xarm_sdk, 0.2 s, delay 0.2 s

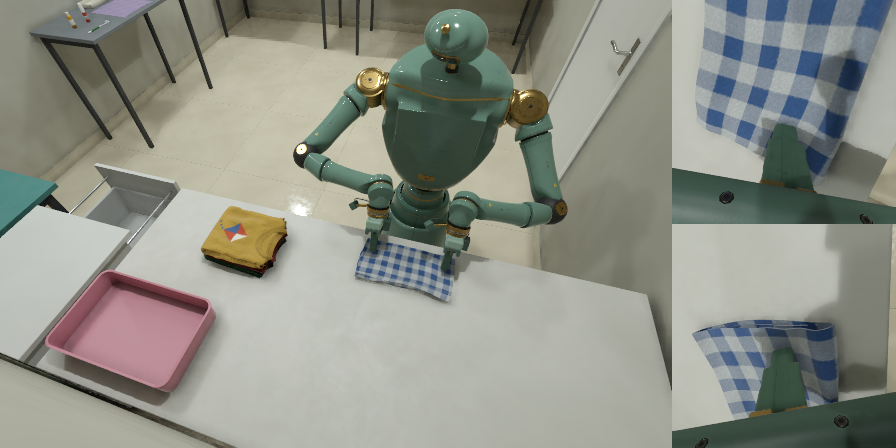R 497 -114 18, 42 5 -90, -91 0 -43, 0. L 499 119 18, 42 -3 -91, -91 1 -42, 0. Base. Camera 1147 4 964, -59 -22 -78, -31 95 -3
right.set_servo_cartesian([497.1, -114.0, 18.1, -154.8, 2.5, -88.6])
right.set_gripper_position(0)
left.set_servo_cartesian([498.6, 118.5, 17.8, -154.9, -1.5, -91.1])
left.set_gripper_position(0)
base.move(0.0, 0.0, 0.0)

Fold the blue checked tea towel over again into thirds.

right.set_servo_cartesian([464.0, -114.4, 16.6, -155.1, 2.5, -88.6])
left.set_servo_cartesian([465.0, 118.0, 15.4, -155.5, -1.5, -91.1])
base.move(-0.2, 0.0, 0.0)
